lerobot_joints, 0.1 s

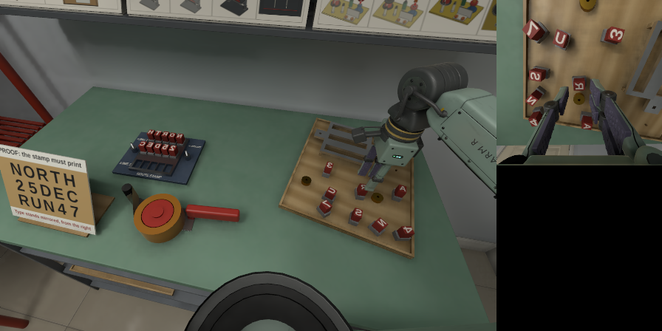R joints 83 98 -79 111 -79 97 -60, 630 -206 888, 0 0 -100, 100 -2 0, 34. Torso joints 610. Base. Head 12 49. Camera 232 16 1336, 64 14 -76, 21 -98 0
{"j1.pos": 83.2, "j2.pos": 97.6, "j3.pos": -79.2, "j4.pos": 111.1, "j5.pos": -79.0, "j6.pos": 97.3, "j7.pos": -59.6, "grip.pos": 28, "t1.pos": 609.7, "forward.pos": 0.0, "left.pos": 0.0, "turn_left.pos": 0.0, "pan.pos": 12.0, "tilt.pos": 49.5}

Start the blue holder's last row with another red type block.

{"j1.pos": 83.3, "j2.pos": 97.2, "j3.pos": -79.6, "j4.pos": 111.3, "j5.pos": -79.4, "j6.pos": 97.0, "j7.pos": -60.0, "grip.pos": 28, "t1.pos": 609.6, "forward.pos": 0.0, "left.pos": 0.0, "turn_left.pos": 0.0, "pan.pos": 12.1, "tilt.pos": 49.4}
